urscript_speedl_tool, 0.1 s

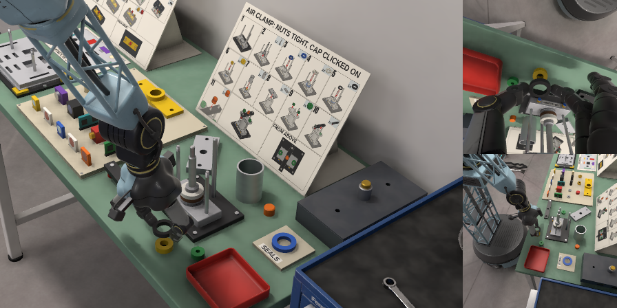R -99 919 1002, 15 97 19, -79 0 61, 39, tips 0 -32 176, 30 97 175, 0 30 178, -30 97 175. Base. Camera 981, 2 60 80, 100 -4 0

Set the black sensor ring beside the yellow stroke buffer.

speedl(in_tool([0.017, -0.003, 0.049, 0.00, 0.00, 0.00]), a=5)
rq_move(215)
set_thumb([0.000, 0.000, 0.000])
set_index([0.000, 0.000, 0.000])
set_middle([0.000, -0.021, -0.004])
set_ring([0.000, 0.000, 0.000])
set_base([0.000, 0.000, 0.00])
